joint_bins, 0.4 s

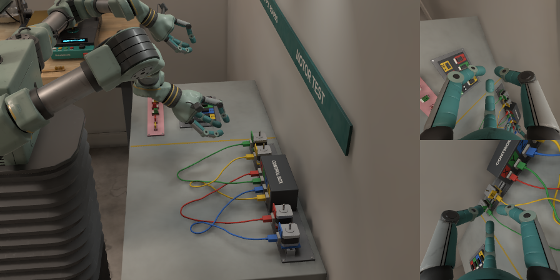R joints 117 -8 -127 103 -148 80 104, 580 77 156, 80 1 -60, -60 -1 -80, 29, tips 0 -22 146, 20 11 147, -19 11 147. L joints 92 81 -77 127 83 -90 -94, 513 440 248, 75 17 -64, 63 14 77, 21, tips 0 18 147, 16 -9 147, -16 -9 146. Torso joints 366. Base. Camera 453 -1151 914, 7 83 -55, 100 -9 -1

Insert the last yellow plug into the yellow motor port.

141 130 138 141 137 136 126 51 128 128 128 128 128 128 128 128 128 128 128 128 128 128 128 128 38 128 128 128 128 128 128 128 128 128 128 128 128 128
